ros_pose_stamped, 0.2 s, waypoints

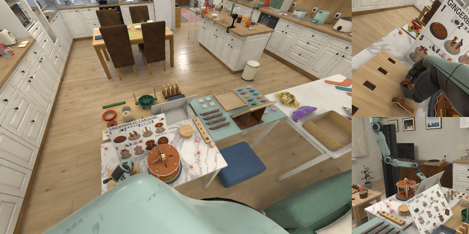R -12 512 55, -4 -13 -99, 34 93 -14, 25, tips 19 34 149, 31 78 150, 8 78 150, -13 49 79. Base. Head 54 50. Camera 76 63 1038, 38 52 -77, 81 -59 0
pose: {position: {x: -0.0117, y: 0.5120, z: 0.0546}, orientation: {x: -0.171, y: -0.983, z: 0.069, w: 0.010}}
gripper: {position: 0.0253}
thumb: {thumb_x: 0.0191, thumb_y: 0.0336, thumb_z: 0.1486}
index: {index_x: 0.0308, index_y: 0.0781, index_z: 0.1499}
middle: {middle_x: 0.0079, middle_y: 0.0779, middle_z: 0.1501}
ring: {ring_x: -0.0133, ring_y: 0.0486, ring_z: 0.0794}
base: {forward: 0.0000, left: 0.0000, turn_left: 0.000}
head: {pan: 0.938, tilt: 0.873}

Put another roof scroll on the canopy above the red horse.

pose: {position: {x: -0.0109, y: 0.5117, z: 0.0464}, orientation: {x: -0.167, y: -0.983, z: 0.070, w: 0.012}}
gripper: {position: 0.0267}
thumb: {thumb_x: 0.0189, thumb_y: 0.0327, thumb_z: 0.1483}
index: {index_x: 0.0309, index_y: 0.0788, index_z: 0.1499}
middle: {middle_x: 0.0079, middle_y: 0.0778, middle_z: 0.1502}
ring: {ring_x: -0.0133, ring_y: 0.0486, ring_z: 0.0795}
base: {forward: -0.0002, left: 0.0000, turn_left: 0.000}
